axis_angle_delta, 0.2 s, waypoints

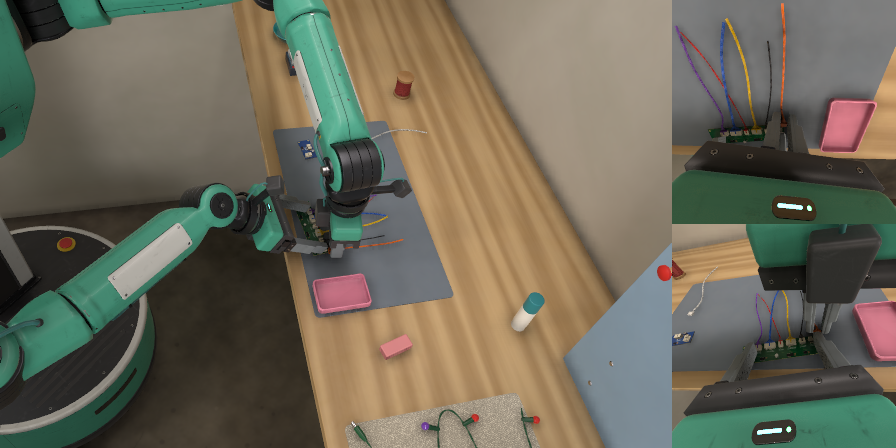R 613 292 16, 52 66 -53, 78 -62 0, 85. L 674 283 16, -2 -1 -100, 59 -81 0, 11. Camera 921 -279 870, -25 56 -79, 84 53 10

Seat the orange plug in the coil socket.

right position: 0.1 -0.1 -0.9; rotation: -0.70 0.70 -0.16 1.1
left position: -0.2 0.4 0.0; rotation: -0.01 0.01 1.00 7.0; gripper: 0.8
